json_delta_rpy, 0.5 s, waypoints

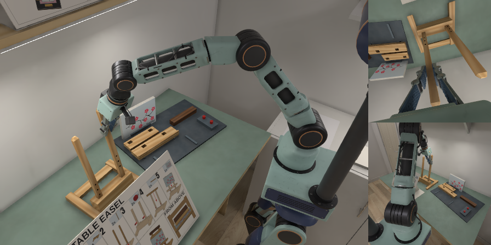R 654 246 292, 39 -7 -92, 17 99 -1, 19. Base. Camera 116 850 1003, 29 -70 -66, -91 -41 4

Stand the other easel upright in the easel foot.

{"arm": {"position": {"x": -3.6, "y": 0.2, "z": -0.5}, "rotation": {"roll": -0.1, "pitch": -0.1, "yaw": 1.3}, "grip": 0.00}}
